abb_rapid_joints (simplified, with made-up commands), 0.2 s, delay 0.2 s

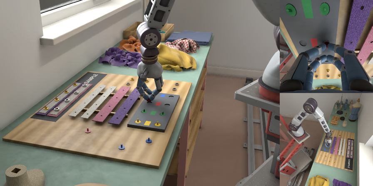R joints 62 39 120 -30 23 27, 458 -436 53, -17 -9 -98, 48 -88 0, 2, tips 19 -7 147, 18 11 147, -18 7 146, -18 -5 146. Torso joints 417. Base. Camera 1322 362 581, -65 -64 -41, -71 71 0
MoveAbsJ [61.8,39.4,120.4,-29.6,22.8,27.5], v10, fine, tool0;
g_MoveTo 1.7;
Set_thumb [18.6,-7.1,146.5];
Set_index [18.4,10.6,146.6];
Set_middle [-18.4,7.5,146.0];
Set_ring [-18.4,-5.3,146.4];
Set_torso [416.8];
Set_base [0.0,0.0,0.0];

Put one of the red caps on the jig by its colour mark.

MoveAbsJ [61.8,39.7,120.7,-30.7,22.2,28.6], v30, fine, tool0;
g_MoveTo 0.0;
Set_thumb [18.6,-3.1,144.8];
Set_index [18.4,5.4,144.7];
Set_middle [-18.4,3.9,144.6];
Set_ring [-18.4,-0.6,144.5];
Set_base [-0.1,0.0,0.0];
